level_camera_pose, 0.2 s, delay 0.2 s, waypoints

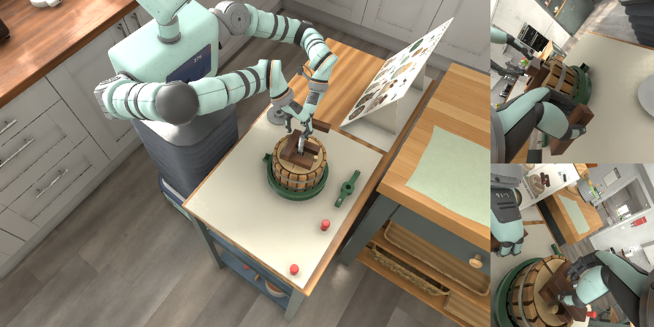R 107 814 589, -8 98 -16, 90 0 -43, 30, tips 12 19 105, 20 61 105, 6 61 106. L 167 919 708, 11 99 -5, 42 0 91, 20, tips 13 -24 105, 20 -56 105, 5 -56 105. Base. Camera 1016, -5 86 51, 100 6 0
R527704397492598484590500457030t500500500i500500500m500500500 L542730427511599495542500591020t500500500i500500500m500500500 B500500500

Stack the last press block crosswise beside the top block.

R518699402496599485597500477049t500490500i500509500m499509500 L546719418512599498514500599005t501489497i499505499m500505498
